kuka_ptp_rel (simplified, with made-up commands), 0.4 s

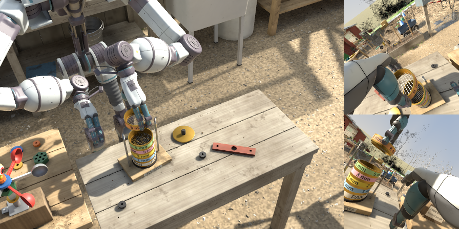R joints 84 49 -128 136 -24 -105 120, 503 -193 933, 59 -13 -79, 77 -18 61, 119, tips 21 -14 151, 33 130 154, 9 130 155. L joints 62 20 -55 117 22 -107 62, 618 -50 1067, 1 0 -100, -100 0 -1, 95, tips 21 -2 154, 34 -116 155, 9 -117 154. Torso joints 547. Base. Camera 1568 -449 2088, -61 36 -71, 55 83 -5

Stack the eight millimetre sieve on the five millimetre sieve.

L: PTP_REL {A1 -1.93, A2 0.65, A3 -1.29, A4 -0.94, A5 -1.79, A6 2.75, A7 0.25}
L: GRIP(79.9)
